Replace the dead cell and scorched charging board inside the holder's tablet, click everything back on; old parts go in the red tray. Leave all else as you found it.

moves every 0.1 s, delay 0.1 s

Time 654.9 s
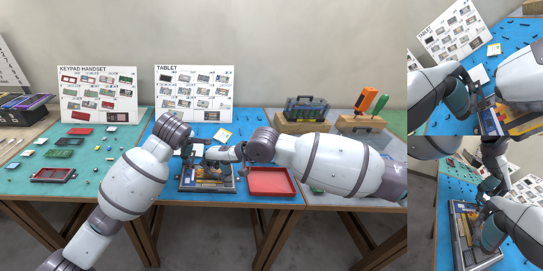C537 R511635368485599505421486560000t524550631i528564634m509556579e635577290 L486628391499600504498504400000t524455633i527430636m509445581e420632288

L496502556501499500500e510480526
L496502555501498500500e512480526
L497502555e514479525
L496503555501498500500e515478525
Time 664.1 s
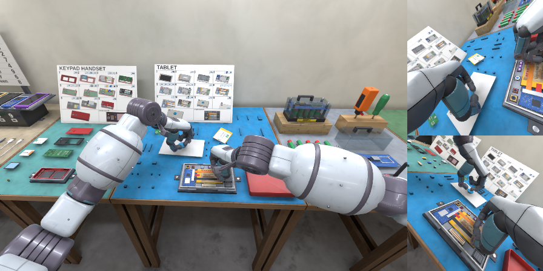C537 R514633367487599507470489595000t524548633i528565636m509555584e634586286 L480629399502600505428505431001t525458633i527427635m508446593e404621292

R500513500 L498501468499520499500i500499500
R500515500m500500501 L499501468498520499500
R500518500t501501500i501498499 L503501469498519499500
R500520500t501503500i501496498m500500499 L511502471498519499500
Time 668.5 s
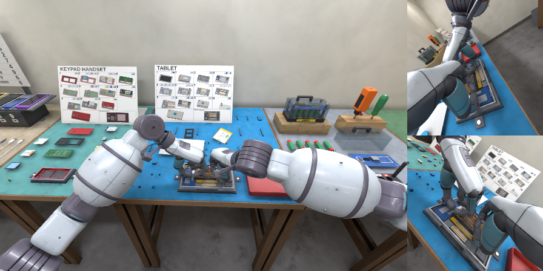C537 R514636368487599508470489595000t524550630i529565634m509556580e633588287 L492635367507600500400507494000t524452633i528431635m509446590e401625287

L499500502m500500496
L499499502t500497498i500503499
L499497503m500499497
L499495503
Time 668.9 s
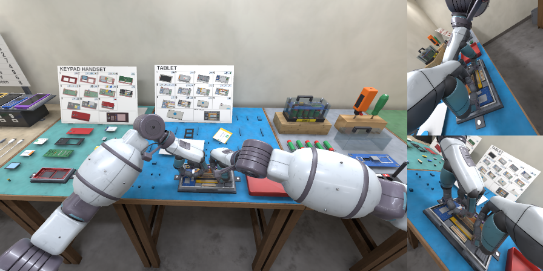C537 R514636368487599508470489595000t524550630i529565634m509556580e633588287 L492635367507600500400507494000t524452633i528433635m509446585e400624287

L500496502t500497499i500502500
L500498502m500500499
L500498503
L500499503t500497499i500502499
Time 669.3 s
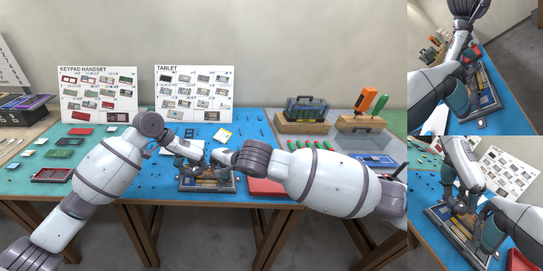C537 R514636368487599508470489595000t524550630i529565634m509556580e633588287 L492632367507600500400507494000t524451633i528434635m509445584e400624288

Lt501496498i501503498m500500499
Lm500499497
Lt501496498
Li500503499m500499497
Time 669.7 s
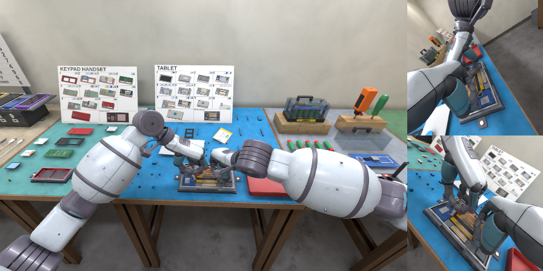C537 R514636368487599508470489595000t524550630i529565634m509556580e633588287 L492631367507600500400507494000t524450633i528434634m509445581e401623288

hold
Lt500499500i500501500m500500499
L500503503m500501502
Li501500500m500501504
Lt500499499i500501500m500501504
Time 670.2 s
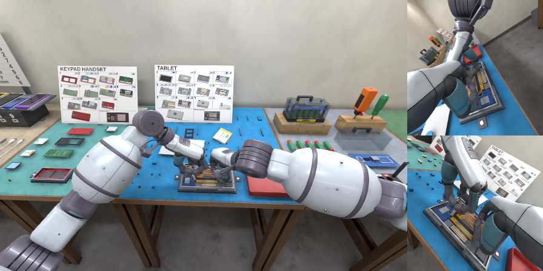C537 R514636368487599508470489595000t524550630i529565634m509556580e633588287 L492631367507600500400507494000t524450633i528434635m509444580e401623288

Lm500500503
Lm500500502
Li500501499
hold
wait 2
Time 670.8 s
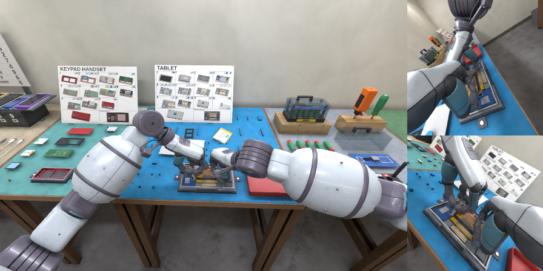C537 R514636368487599508470489595000t524550630i529565634m509556580e633588287 L492631367507600500400507494000t524451633i528434635m509445585e401623288

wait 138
L500497503500496500500
L500492503500492500500t500502501i499497501m500500502
L499494502499487500500t498515505i497485504m500501504
L500499502499483500500t499525507i496474505m500501505
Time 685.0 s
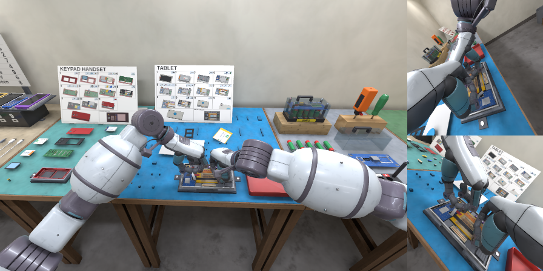C537 R514636368487599508470489595000t524550630i529565634m509556580e633588287 L492629367506600501401507488000t524451633i528433635m509445585e400623288

L500502503499481500500t498525505i496475504m500501505
L500502503500481500500t500517502m500500505
L499502502500481500500t501507500i499493501
L499502503499480500500i499495500
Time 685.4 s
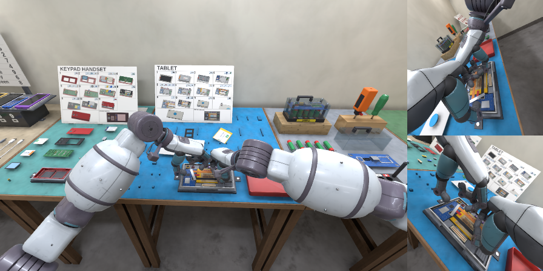C537 R514636368486599507470489595000t524550630i529565634m509556580e633588287 L492629367506600502407506463029t522477639i524408640m509446591e399626284

L500502504499480501500
L501503503499480501500i499497500
L501503503499480501500
L500503503499480501500i500500501e511511494
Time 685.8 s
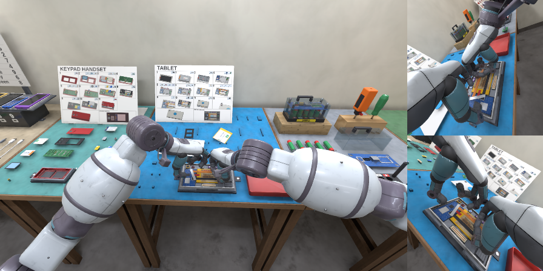C537 R514636368486599507470489595000t524550630i529565634m509556580e633588287 L492628367505600503421506438034t524479639i523403640m509446593e399630280

L500503502499481501500i500501500
L500503502500481501500
L500502503500481501500
L501503502499481501500i500501500
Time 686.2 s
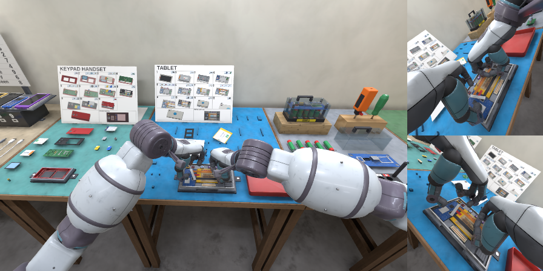C537 R514636368487599508470489595000t524550630i529565634m509556580e633588287 L492628367504600503445505416033t524479639i523404641m509446593e405635277

L500503503499481501500
L501503503500481501500
L500502503500481501500
L500502502499481501500
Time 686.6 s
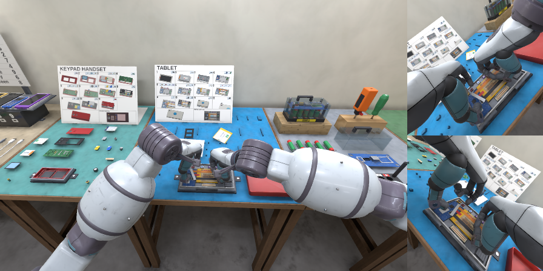C537 R514636368487599508470489595000t524550630i529565634m509556580e633588287 L492628368503600504471504404033t524479639i523404641m509446593e412638276

L500502502499481502500
L501503503499481502500
L501503503499481501500
L500503503499481501500
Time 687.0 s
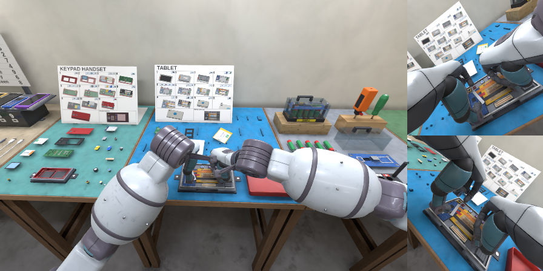C537 R514636368487599508470489595000t524550630i529565634m509556580e633588287 L492628368502600503496503400033t524479639i523404641m509446593e418639277

L500502503499481502500
L501502503499482502500
L501505503499487501500
L500508503499491501500
